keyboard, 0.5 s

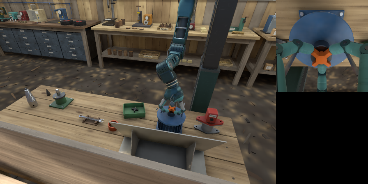R 174 551 624, 0 100 0, -69 0 72, 33, tips 0 -26 136, 21 12 136, -21 12 136. Base. Camera 692, -1 56 83, 100 1 0

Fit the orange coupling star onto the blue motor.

> f6 x15 thumb 0 -5 2 index 7 5 5 middle -8 4 5
